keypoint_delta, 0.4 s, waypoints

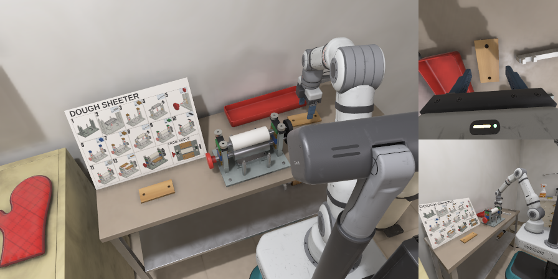R 280 876 884, 0 100 0, 18 0 -98, 72. Base. Camera 1697, -8 75 65, 99 10 0

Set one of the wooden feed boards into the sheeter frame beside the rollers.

R501551500501500500501500500
